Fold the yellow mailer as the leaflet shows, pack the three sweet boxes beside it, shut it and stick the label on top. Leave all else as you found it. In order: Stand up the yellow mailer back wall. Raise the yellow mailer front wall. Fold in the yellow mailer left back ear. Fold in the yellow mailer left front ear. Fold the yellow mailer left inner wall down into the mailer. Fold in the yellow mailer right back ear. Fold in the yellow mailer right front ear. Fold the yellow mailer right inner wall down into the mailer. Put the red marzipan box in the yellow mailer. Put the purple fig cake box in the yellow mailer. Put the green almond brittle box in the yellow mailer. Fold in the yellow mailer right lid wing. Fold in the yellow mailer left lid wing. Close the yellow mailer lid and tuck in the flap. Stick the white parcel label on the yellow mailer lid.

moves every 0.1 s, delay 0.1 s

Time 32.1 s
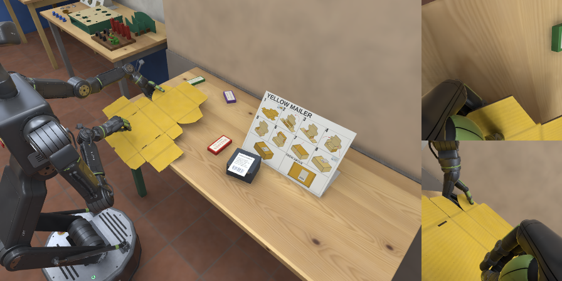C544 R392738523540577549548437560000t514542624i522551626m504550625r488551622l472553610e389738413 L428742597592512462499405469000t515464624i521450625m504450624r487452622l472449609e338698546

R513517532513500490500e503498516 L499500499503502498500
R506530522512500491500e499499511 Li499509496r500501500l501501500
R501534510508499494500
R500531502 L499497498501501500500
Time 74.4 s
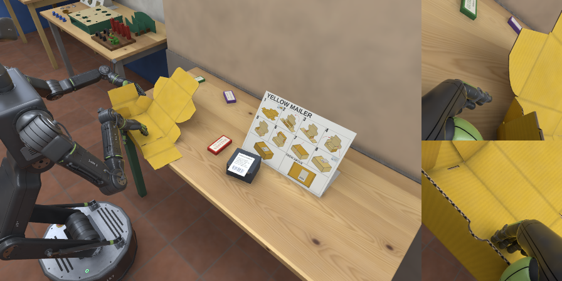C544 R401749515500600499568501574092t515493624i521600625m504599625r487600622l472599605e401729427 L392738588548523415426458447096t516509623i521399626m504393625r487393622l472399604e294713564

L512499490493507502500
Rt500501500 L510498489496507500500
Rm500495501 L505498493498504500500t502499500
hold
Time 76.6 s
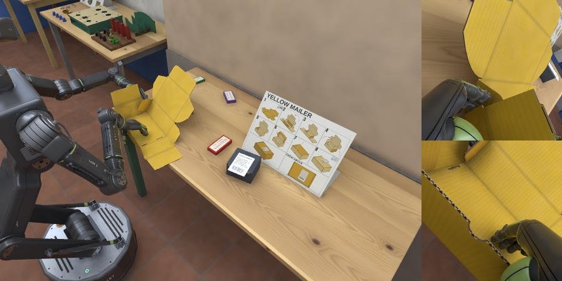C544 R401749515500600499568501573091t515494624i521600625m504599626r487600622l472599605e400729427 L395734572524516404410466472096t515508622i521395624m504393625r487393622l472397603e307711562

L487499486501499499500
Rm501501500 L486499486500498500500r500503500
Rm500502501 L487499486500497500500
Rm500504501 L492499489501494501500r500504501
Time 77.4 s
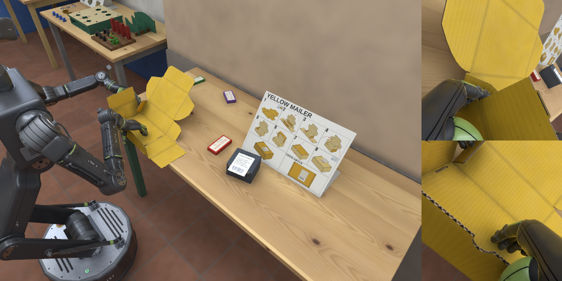C544 R401749515500600499568501574090t515494625i521600625m504598626r487600622l472600605e400729427 L389734564537521410415468458096t516509622i521394624m504394625r488392621l472396602e287719558

Rm500505500 L502501495503490501500
L502501495503490500500r499504501
Rm500504500 L502501495504490500500
L502502495505491498500
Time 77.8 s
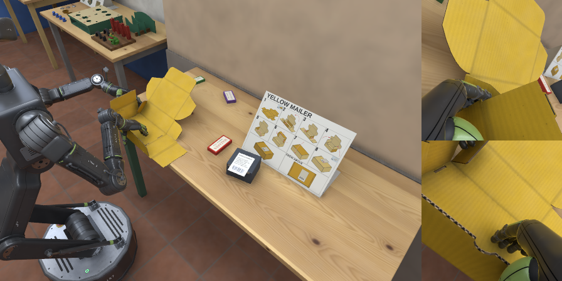C544 R401749515500600499568501574091t515494625i521600625m504600625r487600622l472600605e400729427 L390734562550525417423469445096t517510622i521394624m504394625r488394622l472396602e281720556

Rm500503500 L501503495506493496500m501499500
L502504494507494495500t497497501
Rt500500499 L502505493506494495500r499501500
L502506495500495492500t493497500
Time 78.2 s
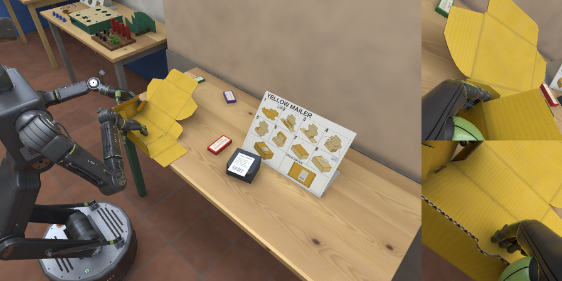C544 R401749515500600499568501573092t515494625i521600625m503601625r487600622l472600605e400729427 L390735562559528424427478435096t521510622i521394624m504394625r487396622l472396602e276722553

Rm501501500 L502505499494497488500t491498500m500499499r500498500
Rt500499500m501501501 L503505501491498486500t490498500
Rm501500501 L502505503491499486500t489497500
L501505502496499489500t489496500r501498499
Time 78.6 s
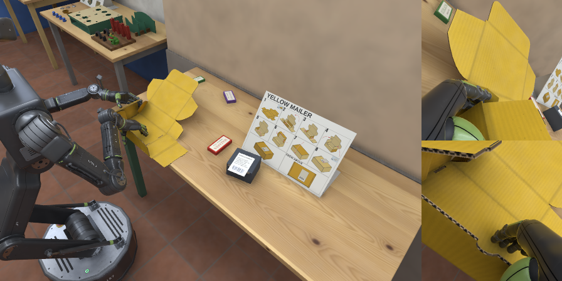C544 R401749515500600499568501573093t515493624i521600625m504602625r487600622l472600605e400729427 L391735562565510425426484434096t521512622i521394624m504393625r487394622l472396602e277728545

L502505500502499492500t488495500m500501501
Rm501499500 Lt487495500
L502504500t485495500
L502504500502500499500t484495500
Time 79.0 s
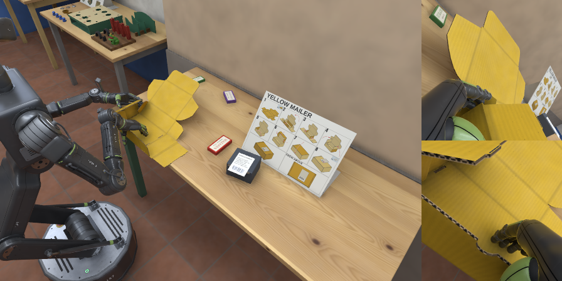C544 R401749515500600499568501573093t515493624i521600625m504602625r487600622l472600605e400729427 L391736562566503425426489434096t522511622i521394624m504394625r488393621l472396602e280731540

Rm501498501 Lt483495500r500499500
Lt482495500
Rm501497501 Lt481495500
Rm501497501 Lt481494499
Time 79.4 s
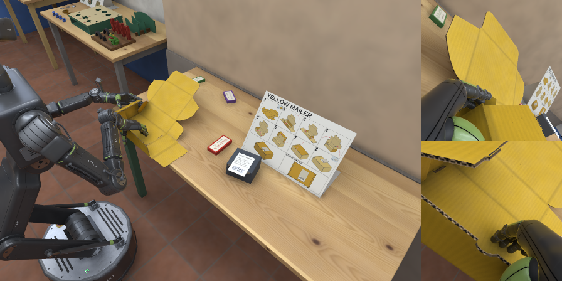C544 R401749515500600499568501573093t515493624i521600625m504602625r487600622l472600605e400729427 L391736562566503425425490434096t521512622i521394624m504394626r488393622l472396602e280731540

Lt480494499
Lt480494499r499499500
Rm501497501 Lt480494499
Rm501496501 Lt480494499r499500500
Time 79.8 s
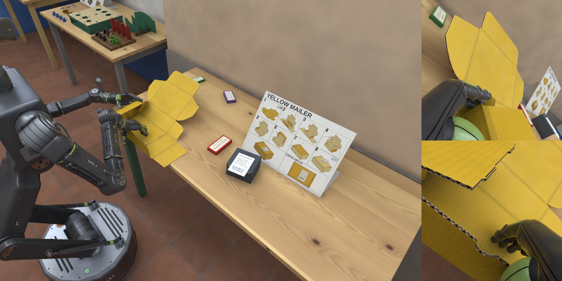C544 R401749515500600499568501573093t515493624i521600625m504602625r487600622l472600605e400729427 L391735562566503425426489434096t518511622i521394624m504394626r488392622l472396602e280731540

hold
Lt481494498
Rm500495501
Lt482494498r500501500
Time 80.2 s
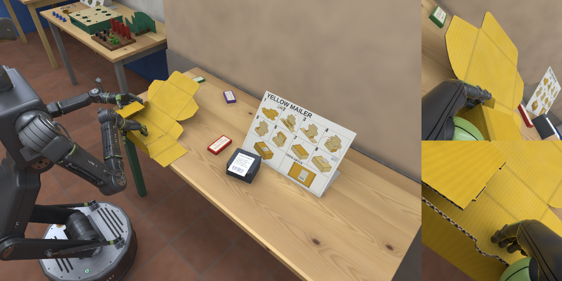C544 R401749515500600499568501573093t515493624i521600625m504601625r487600622l472600605e400729427 L391735562566503425426490434096t515511622i521394624m504394626r487392621l472396602e280731540

Lt482494498
hold
hold
Rm501494501
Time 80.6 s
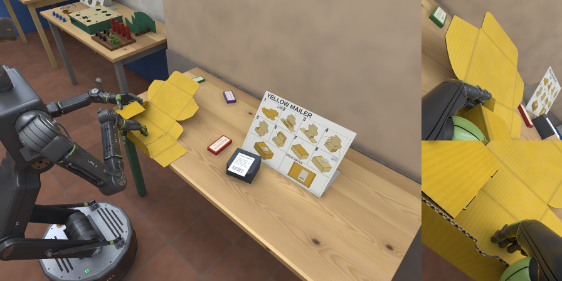C544 R401749515500600499568501573092t515493624i521600625m504601625r487600622l472600605e400729427 L391735562566503425426489434096t513510622i521394624m504394626r488393621l472396602e280731540

Lt485495499
Lt488495499
Lt490496499
hold
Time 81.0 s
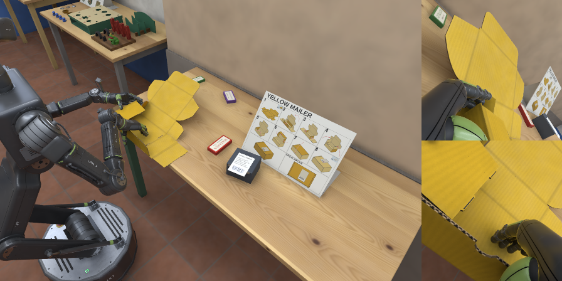C544 R401749515500600499568501573092t515493624i521600625m504601625r487600622l472600605e400729427 L391736562566503425426490434096t513510623i521394624m504394626r488393621l472396602e280731540

R499504499 L499501501t491496500
R499508499t500501501m500494501 L497495504t491496500r499501501
R499510498 L496490507t495497500
L496487508t495497499
